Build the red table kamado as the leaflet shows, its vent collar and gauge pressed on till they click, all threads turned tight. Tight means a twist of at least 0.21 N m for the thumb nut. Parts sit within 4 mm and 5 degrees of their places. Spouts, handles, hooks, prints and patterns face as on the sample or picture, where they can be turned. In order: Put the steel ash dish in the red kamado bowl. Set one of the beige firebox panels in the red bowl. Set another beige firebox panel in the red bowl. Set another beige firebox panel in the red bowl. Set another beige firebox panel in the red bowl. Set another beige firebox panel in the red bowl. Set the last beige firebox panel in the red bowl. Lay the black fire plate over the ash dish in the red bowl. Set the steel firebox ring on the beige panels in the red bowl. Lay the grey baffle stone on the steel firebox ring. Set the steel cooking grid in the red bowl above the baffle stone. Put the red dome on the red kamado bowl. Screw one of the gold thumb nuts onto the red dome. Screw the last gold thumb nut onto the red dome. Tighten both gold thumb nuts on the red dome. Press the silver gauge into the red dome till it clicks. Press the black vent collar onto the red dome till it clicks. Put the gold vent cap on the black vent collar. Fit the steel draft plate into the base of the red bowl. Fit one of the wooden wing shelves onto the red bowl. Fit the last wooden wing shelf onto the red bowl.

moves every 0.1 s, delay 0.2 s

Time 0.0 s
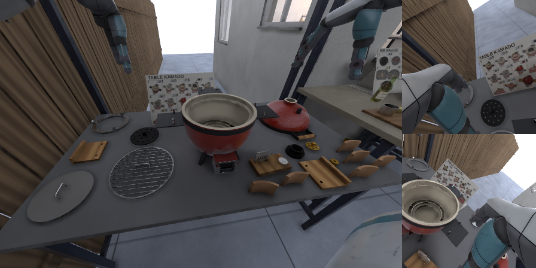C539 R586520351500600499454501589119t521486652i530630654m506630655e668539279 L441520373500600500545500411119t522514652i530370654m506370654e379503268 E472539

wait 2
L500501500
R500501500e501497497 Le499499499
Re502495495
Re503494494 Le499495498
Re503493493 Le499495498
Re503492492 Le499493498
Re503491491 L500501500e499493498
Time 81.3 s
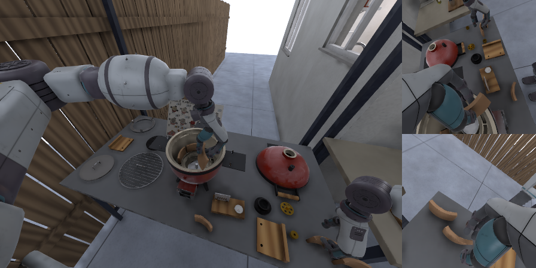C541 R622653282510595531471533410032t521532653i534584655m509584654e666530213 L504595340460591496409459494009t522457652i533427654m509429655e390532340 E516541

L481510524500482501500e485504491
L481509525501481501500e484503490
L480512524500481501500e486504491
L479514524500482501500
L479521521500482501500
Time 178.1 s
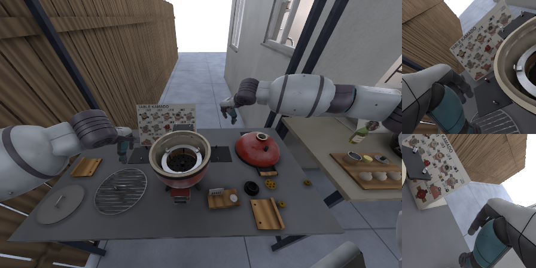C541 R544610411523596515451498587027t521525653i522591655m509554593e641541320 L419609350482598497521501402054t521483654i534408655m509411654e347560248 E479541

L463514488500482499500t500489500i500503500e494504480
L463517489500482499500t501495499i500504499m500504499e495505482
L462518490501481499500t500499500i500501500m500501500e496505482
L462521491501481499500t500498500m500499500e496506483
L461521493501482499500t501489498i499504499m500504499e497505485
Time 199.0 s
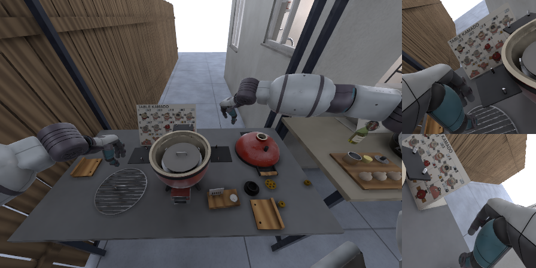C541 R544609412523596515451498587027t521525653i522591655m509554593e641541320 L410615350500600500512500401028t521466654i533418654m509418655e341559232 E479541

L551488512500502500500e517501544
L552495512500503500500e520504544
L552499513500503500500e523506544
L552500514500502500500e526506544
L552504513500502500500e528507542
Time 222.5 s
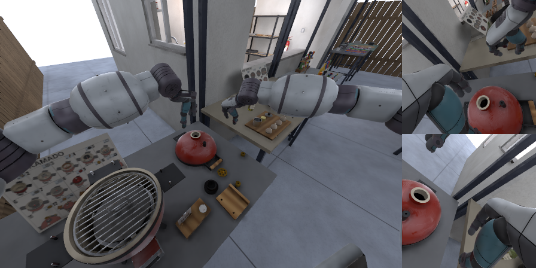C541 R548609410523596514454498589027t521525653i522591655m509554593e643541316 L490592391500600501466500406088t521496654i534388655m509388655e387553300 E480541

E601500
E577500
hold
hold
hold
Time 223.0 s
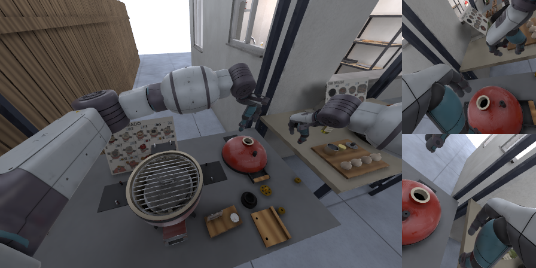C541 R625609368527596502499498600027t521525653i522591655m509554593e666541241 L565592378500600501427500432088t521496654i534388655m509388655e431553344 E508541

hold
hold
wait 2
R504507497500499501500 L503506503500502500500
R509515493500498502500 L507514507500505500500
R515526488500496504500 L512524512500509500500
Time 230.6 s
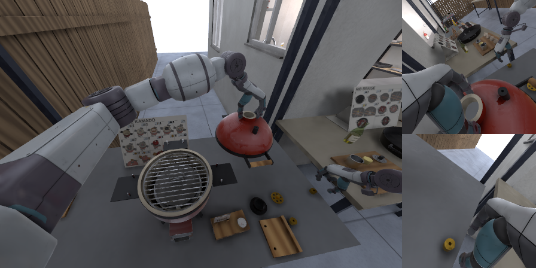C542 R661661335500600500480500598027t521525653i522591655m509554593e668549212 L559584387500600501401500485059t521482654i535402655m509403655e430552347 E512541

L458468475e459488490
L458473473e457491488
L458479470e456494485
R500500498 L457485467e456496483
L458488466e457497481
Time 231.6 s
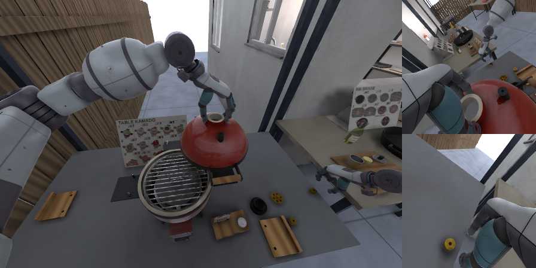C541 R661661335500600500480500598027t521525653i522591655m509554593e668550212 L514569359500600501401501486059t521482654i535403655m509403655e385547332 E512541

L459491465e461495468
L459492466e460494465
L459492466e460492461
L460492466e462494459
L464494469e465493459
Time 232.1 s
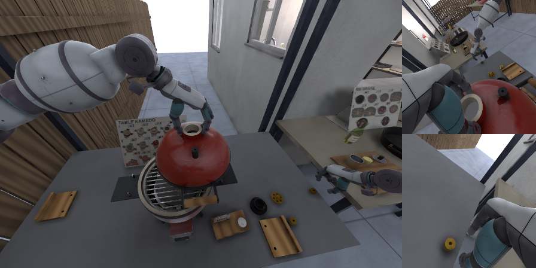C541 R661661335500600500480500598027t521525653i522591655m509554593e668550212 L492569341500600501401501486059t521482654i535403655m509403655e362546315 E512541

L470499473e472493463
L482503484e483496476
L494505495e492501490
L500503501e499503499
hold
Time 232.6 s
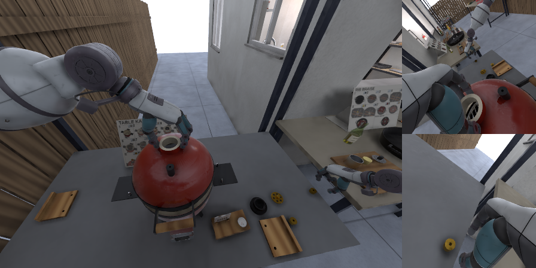C541 R661660336500600500480500598027t521525653i522591655m509554593e669550213 L477573328500600501401500486059t521482654i535403655m509403655e346543295 E512541

hold
hold
hold
hold
L501491498
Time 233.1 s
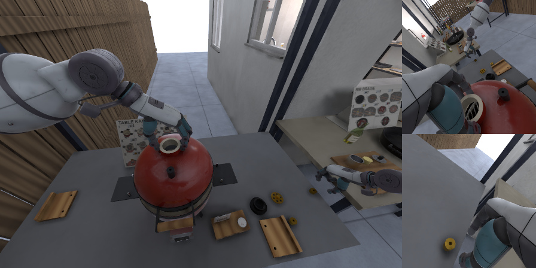C541 R661661335500600500480500598027t521525653i522591655m509554593e668550212 L477575329500600501401500486059t521482654i535403655m509403655e345544294 E512541

L501491497
hold
L500491498
hold
hold
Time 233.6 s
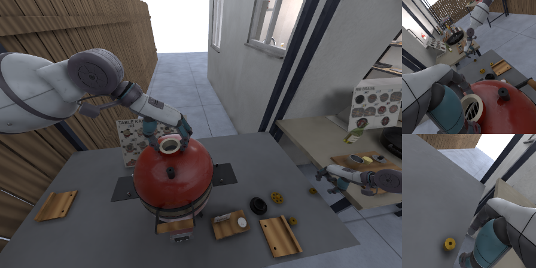C541 R661661335500600500480500598027t521525653i522591655m509554593e668550212 L477574328500600501401500486059t521482654i535403655m509403655e345544294 E512541

L501492498
L501494498
L501497498
L500498498
L500497497
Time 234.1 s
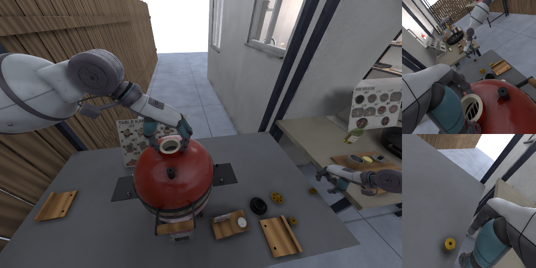C541 R661661335500600500480500598027t521525653i522591655m509554593e668550212 L477575328500600501401500486059t521482654i535403655m509403655e345544294 E512541

L500496497
L501496497
L501497498
L501497499
L500497499
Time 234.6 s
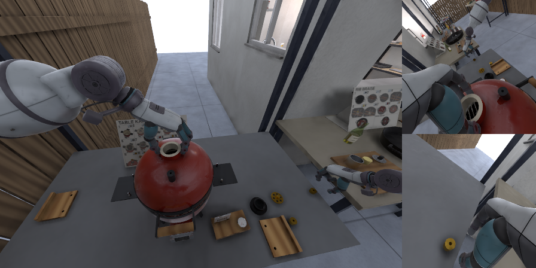C541 R661661336500600500480500598027t521525653i522591655m509554593e668550212 L477578327500600500401500486059t521482654i535403655m509403655e344545293 E512541

L500497499
L500497498
L500497498
L500497498
L500497499
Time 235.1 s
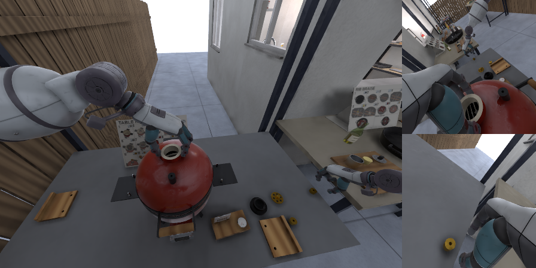C541 R661661335500600500480500598027t521525653i522591655m509554593e668550212 L477581327500600501401500486059t521482654i535403655m509403655e344546293 E512541

L500497500
L500497501
L500497500
L500497500
L500498499499500500500e499498500
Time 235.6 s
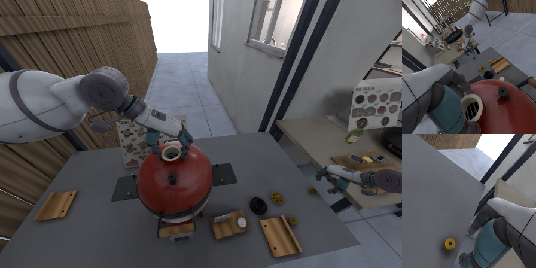C541 R661661335500600500480500598027t521525653i522591655m509554593e668550212 L477584328500600501401500486059t521482654i535403655m509403655e344547292 E512541

L500499499e499498500
hold
hold
L500492500
L500492500500500500500
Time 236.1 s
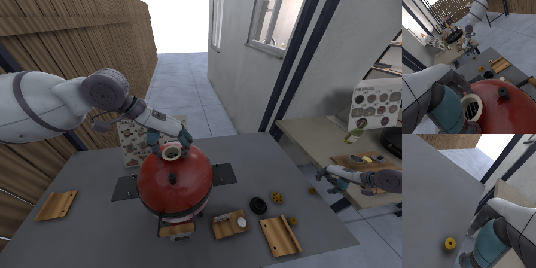C541 R661661336500600500480500598027t521525653i522591655m509554593e668550213 L476584329501600500401501486058t521482653i535403654m509403655e344547292 E512541

hold
L500493499
hold
L500492499
hold
hold
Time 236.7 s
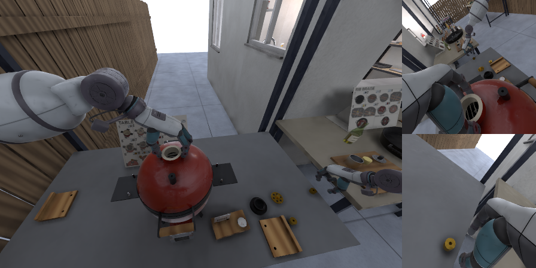C541 R661661335500600500480500598027t521525653i522591655m509554593e668550212 L476584329501600500401501486058t521482654i535403655m509403655e344547292 E512541

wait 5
R495504498500498500500 L500503498t503462491i497519497m499518495
R490510497500496500500 L501506498t501489499i499505500m500505499
R486516497500495500500 L501505498500500501500t500501500i500499500m500499500
R485518499500495500500 L500505499
R489519500 Lt501500500i500499500
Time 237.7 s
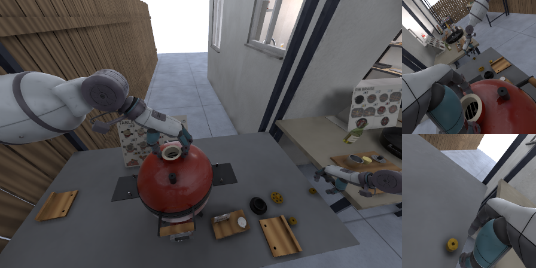C541 R659663335500600500477500597027t521525653i522591655m509554593e668551214 L477584329501600501401501485060t520482653i535402655m508403655e344547293 E512541

R496517500500499500500 Li500499500m500499500
R499515500 Lt501502500i500496500m500496501
R500512500t500503500i500498500 L500502499t501505500i500493500m500492501
R500507501t500506500i500494500 L500495499t501508499i499491500m500488500
L499486499t501498500i498503500m500501500
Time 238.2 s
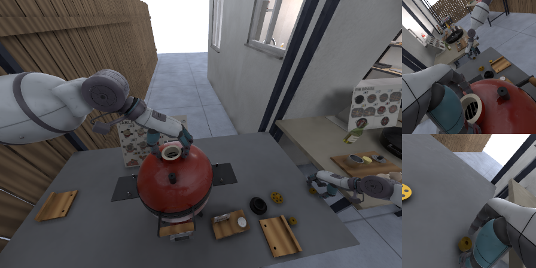C541 R654673335500600499473501596027t521525653i522591655m509554593e667554217 L477585329501600501401501485065t520486653i535400655m509401654e344547292 E512541

Rt500505500i500494500 L498477501500499500500t500491500i499510500m500511500
Rt500504500i501494500 L495475505500497500500t500486500i500512500m500512500
Rt500504500i501494500 L485485516499491500500t500488500i500510500m500510499
Rt500504500i500497500 L476500527499485500500t500490500i500510500m500509499
Rt500504500i500501500 L470507532500482500500t500491500i500506500m500505500
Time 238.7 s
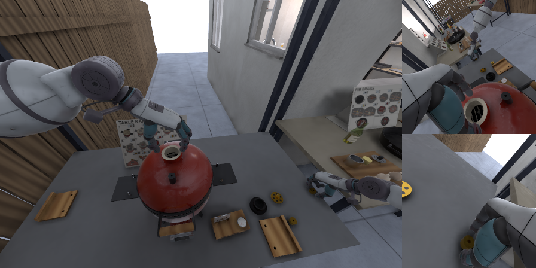C541 R654675335500600500473500596016t521532653i523583655m509554593e667555218 L476576330501600501401501484058t521482653i534403655m509403655e344545293 E512541

Rt500502499i500496499 L470507532500481501500t500498500i500505500m500505500
Rt501506498i502490498m500500497 L471506532501481501500t500497500i500503500m500505500
Rt501509497i502486496m500499496 L471507532501481500500t500499500m500501500
Rt501511498i502488497m500500496 L471507533501481500500t500494499i499504499m500502499
Rt501512497m500500496 L471507533501481501500t500499500i500501500m500501500
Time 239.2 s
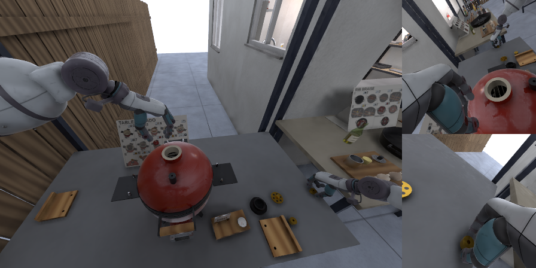C541 R654675335500600500473500596012t521535653i523580655m509554592e667555218 L461578346500600500412500453038t522472653i534413655m509413654e339543283 E512541

R500499500m500500496 L471507532501481501500t500497500i500502500m500502500
Rm500500496 L470508532501481500500t500501500i500499500
L471507532501482500500i500499500
Ri501488497m500500496 L471507532500482501500e499498499
L471507533500481501500
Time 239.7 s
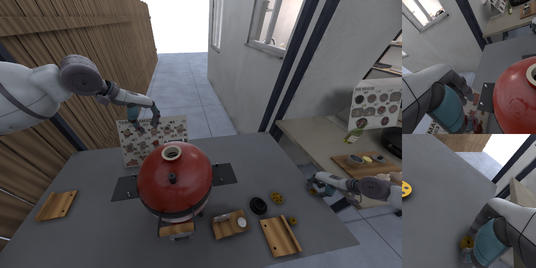C541 R654675335500600500473500596011t521535653i524579655m509554585e667555218 L446582364501600500433500425032t522468653i534416654m509415654e336543278 E512541

Rm500500496 L471507533501481501500
L471508532501481501500
Rm500501498 L471507532501481501500
L471507533501481501500
L471507533501481501500
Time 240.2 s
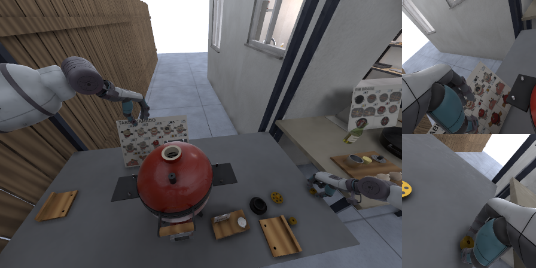C541 R654675335500600500473500596011t521535653i523579655m509554580e667555218 L430586382501600499463500407033t522469653i534415654m509415654e336543279 E512541

L471507533501481501500
L472507532501482501500
L474507530501483501500e507501514
L477506526501485501500e507501513
L483503520501489501500
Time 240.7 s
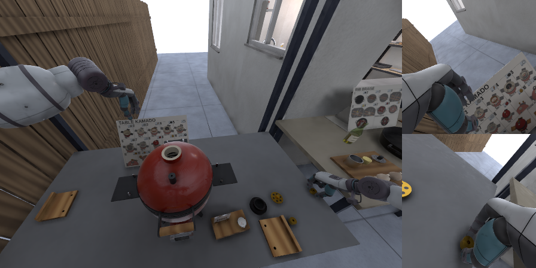C541 R654675335500600500473500596012t521535653i523579655m509555579e667555218 L415589400501600500497500400033t522469653i534415654m509415654e339546285 E512541

L489503513500492501500
L494502506
hold
hold
L500500500501500500500
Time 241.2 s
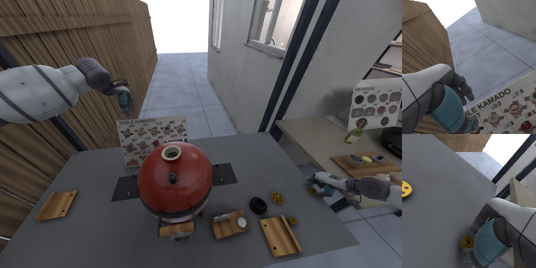C541 R654675335500600500473500596012t521535653i523579655m509555579e667555218 L407591409500600499516499401033t522469653i534415654m509415654e342547290 E512541

hold
hold
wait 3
L500501501
hold
hold
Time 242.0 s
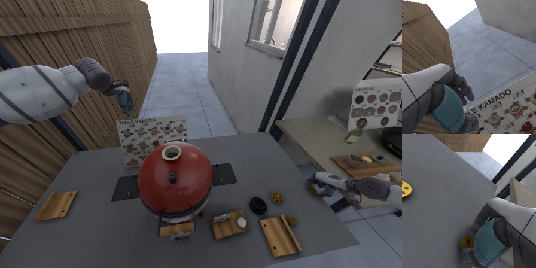C541 R654675335500600500473500596012t521535653i523579655m509555579e667555218 L406591409500600500516500401033t522469653i534415654m509415654e342547290 E512541

hold
R500491500
R498482500500499500500
R488474503500497500500
R475472505500494500500 L500500500
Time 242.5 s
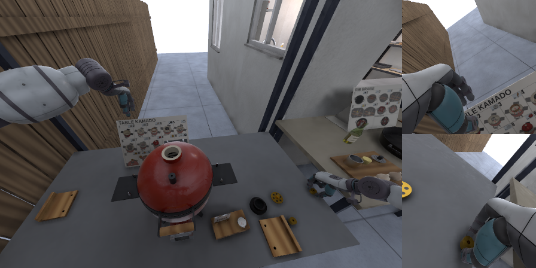C541 R654674335500600500473500596012t521535653i523579655m509555579e667555217 L406592410500600500516500401033t522469653i534415654m509415654e342547290 E512541

R463474509500491500500e501491504
R454480510499489500500
R450482512499489501500
R450482512500489501500
R450483511500488500500
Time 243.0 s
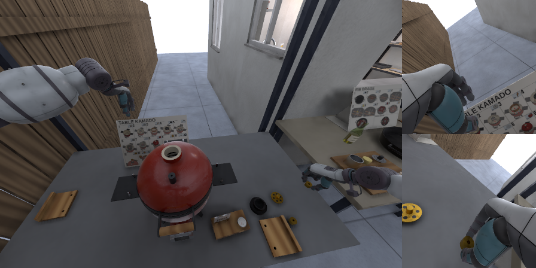C541 R639660338501600500461501592012t521535653i523579655m509555579e668550218 L407591409500600500516500401033t522469653i534415654m509415654e342547290 E512541

R450482511500488500500e496499523
R450482512500489501500t502511498m500501500e496495524
R450482511500489501500
R450483511500488500500
R450482511500488500500
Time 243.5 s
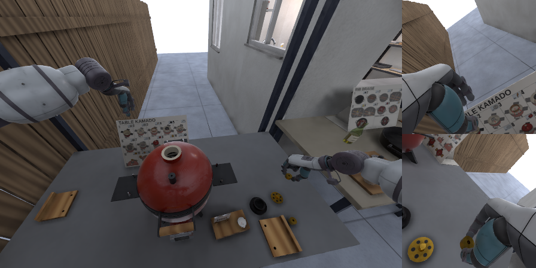C541 R612651345500600500442500582012t521535653i523579655m509555579e666550229 L407591410500600500516500401033t522469653i534415654m509415654e342547290 E512541

R450482511499489501500e491498532
R450482511499489501500e489497534
R450482512500488500500e488498534
R450482511500488500500e486498535
R450483511500488501500e485499535
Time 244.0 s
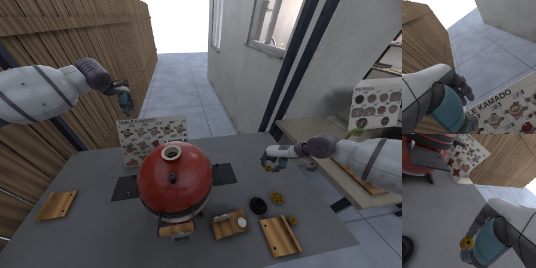C541 R585641351500600500426501567012t522535653i523579655m509556579e662550245 L407591410500600500516500401033t522469653i534415654m509415654e342547290 E512541

R450481512500489501500e483497536
R450482511500489500500e481497537
R450482511500488500500e479497537
R450482511500488501500e476498537
R450482511500489501500e474497537
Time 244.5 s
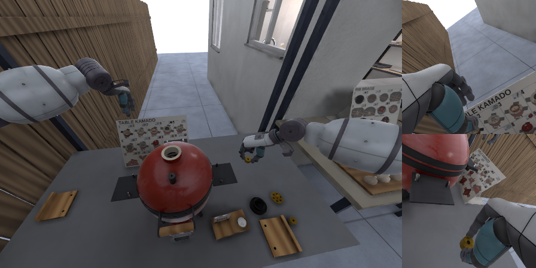C541 R558631358500600500413500549012t522535653i523579655m509556579e653548264 L407591410500600500516500401033t522469653i534415654m509415654e342547290 E512541

R450482511500489500500e472497537
R451483511500489500500e470498537
R450481512501489500500e468497536
R450482511500489501500e466497535
R451482510500488500500e463497534
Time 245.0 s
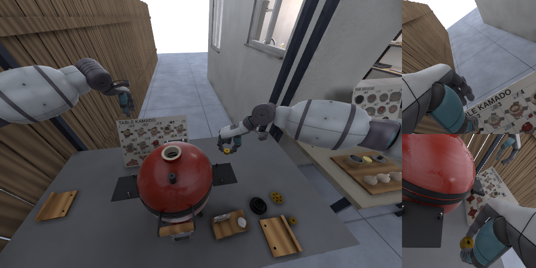C541 R532622364500600500404500529012t522535653i523579655m509556579e639547285 L407591410500600500516500401033t522469653i534415654m509415654e342547290 E512541

R451481511501488500500e461497532
R450482511501489501500e459497531
R450483510500489501500e457498530
R451483510500489500500e455498529
R452482511501489500500e454497526
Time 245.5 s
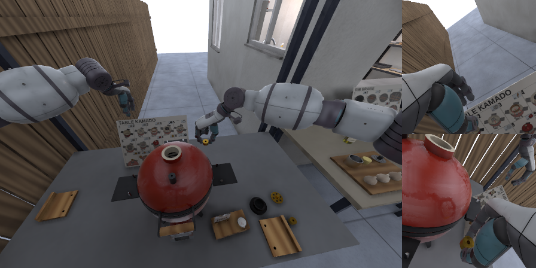C541 R505612371500600500400500508012t522535653i523579655m509556579e619545304 L407591410500600500516500401033t522469653i534415654m509415654e342547290 E512541

R454486510501490500500e455499523
R460491509500491500500e459500518
R476503505500494500500
R492509502
R500510500
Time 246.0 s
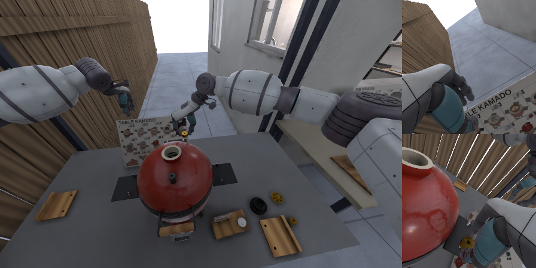C541 R480605376500600500401500488012t522535653i523579655m509556579e595544317 L407591410500600500516500401033t522469653i534415654m509415654e342547290 E512541

hold
hold
hold
hold
hold
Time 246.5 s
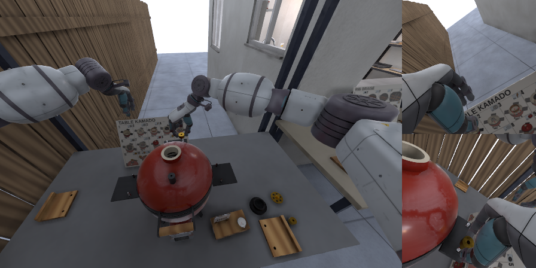C541 R477608377500600500401500486012t522535653i523579655m509556579e592546318 L407591410500600500516500401033t522469653i534415654m509415654e342547290 E512541

R502501500
R503502499
R503503499
R503504499
R502504499
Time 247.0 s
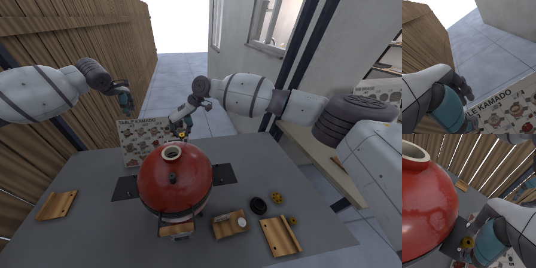C541 R478608377500600500401500486012t522535653i523579655m509556579e593547318 L407591410500600500516500401033t522469653i534415654m509415654e342547290 E512541

R501504499
R500505500
R500505500
R500505500
R500505500
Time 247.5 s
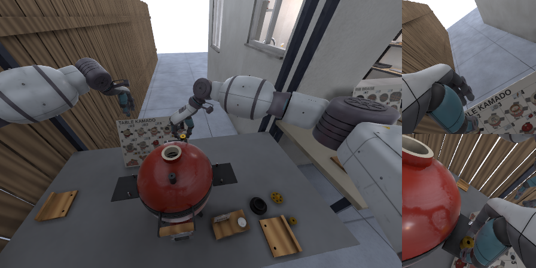C541 R479611377500600500401500486012t522535653i523579655m509556579e594548317 L407591410500600500516500401033t522469653i534415654m509415654e342547290 E512541

R500505500
R500504501
R500503501
R500502500
hold
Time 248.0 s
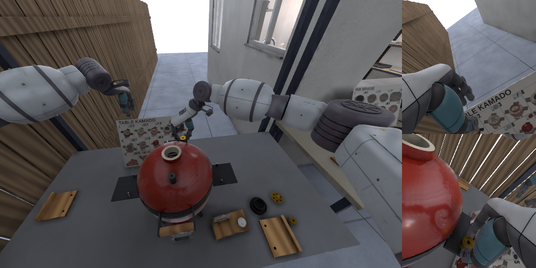C541 R479613377500600500401500486012t522535653i523579655m509556579e594550317 L407591410500600500516500401033t522469653i534415654m509415654e342547290 E512541

hold
R501502500t501506499i501494499
R501502499t501500500i500499500
R502502491t500499500i500501500e506496498
R505502483t500499500e512495496
R513500488t500499500e516498494
R519500499t500497500i499504500m500500502e514501494
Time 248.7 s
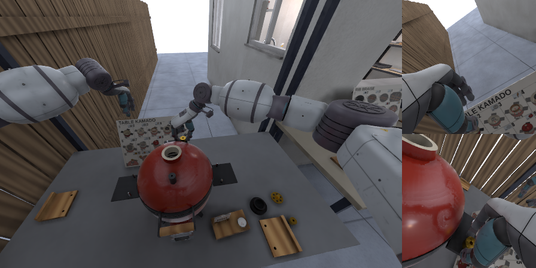C541 R479614374500600500401500486014t521534653i523581655m509556579e595550317 L407592410500600500516500401033t522469653i534415654m509415654e342547290 E512541

R510500511t500495500i499506500m500498508e501502499
R498500520t500497500i499503499m500498509e487502505
R497501527m500499509e483502507
R498501528i499494498m500500506e484501507
R484501515i500491498e479500508
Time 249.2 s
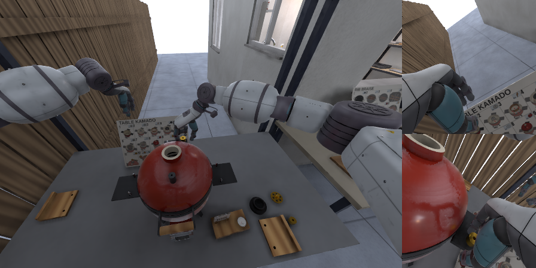C541 R483614377500600500401500485023t521530653i522594656m509554587e597550317 L407591410500600501516501401033t522469653i534415654m509415654e342547291 E512541

R467500499i500492499m499501502e474498509
R476498486i500498500e489496504
R496500479i500500501m500500501e510498497
R503500476e517498495
R503500476t507505500e515498495
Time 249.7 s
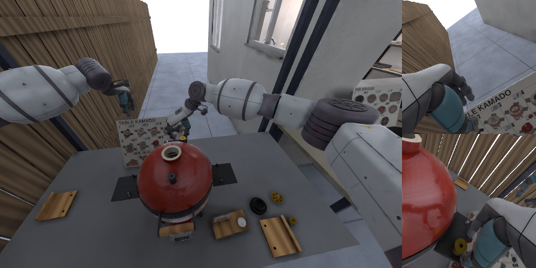C541 R475614379501600500401501486022t517528653i523585654m508554592e588550320 L407592410500600500516500401033t522469653i534415654m509415654e343547290 E512541

R518500485t510510500e521500492
R532499500t507511499e526502489
R522500512t502504500e511503495
R503501519t499500500e490503504
R498501526t498498500e484502507
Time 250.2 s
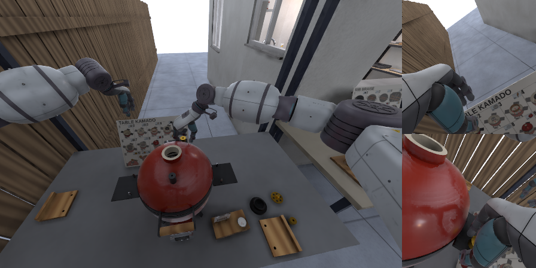C541 R484614373500600501401500486019t524531653i523588655m509554593e599549316 L407591410500600500516500401033t522469653i534415654m509415654e342547290 E512541

R499502527i499493499e484501507
R484502515i500491499e479500508
R467499499i500492498e474498509
R476499485i500499500e489497504
R497499479i500501500e510497497
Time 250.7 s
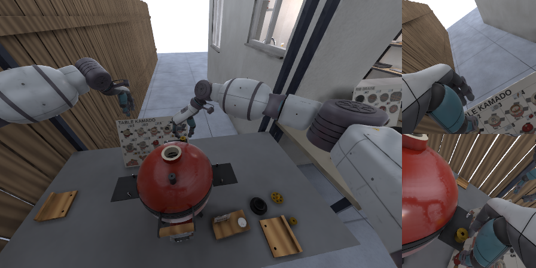C541 R478614381500600500401500486020t522530653i522586655m509554593e591550318 L407591409500600500516500401033t522469653i534415654m509415654e342547289 E512541

R503500476e517498495
R503500476t507505500i500501500e515498495
R518500486t509510499e521500492
R533499500t506512499e526501489
R523501512t501504500e511503495
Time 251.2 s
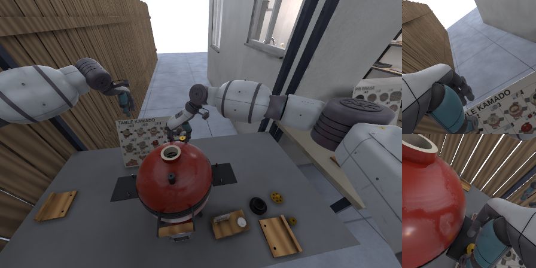C541 R476614372500600501401500486025t521525654i523586655m509554593e592549318 L407591410500600500516500401033t522469653i534415654m509415654e342547290 E512541

R503500519t499499500e490502504
R497500526t498498500e483502507
R498501527t498498500i499493499e484501507
R484502515i500490499e479500508
R466500501i500491499e473498510
